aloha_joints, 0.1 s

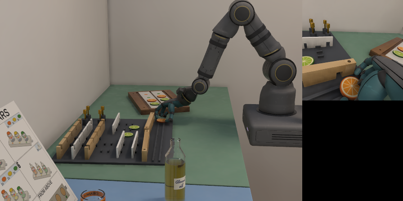R joints -8 28 -10 132 9 -28 50, 505 -8 858, 40 38 -83, 68 -73 0, 34, tips 13 7 93, 13 71 94, 5 37 62. Torso joints 551. Base. Camera 357 1613 1370, 11 -96 -25, -99 -11 -1
[-0.148, 0.488, -0.181, 2.311, 0.159, -0.482, 0.873, 0.42, 0.013, 0.007, 0.093, 0.013, 0.071, 0.094, 0.005, 0.037, 0.062, 0.551, 0.000, 0.000, 0.000]

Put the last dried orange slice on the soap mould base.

[-0.143, 0.505, -0.177, 2.307, 0.155, -0.496, 0.879, 0.42, 0.013, 0.006, 0.093, 0.013, 0.071, 0.094, 0.005, 0.037, 0.062, 0.551, 0.000, 0.000, 0.000]
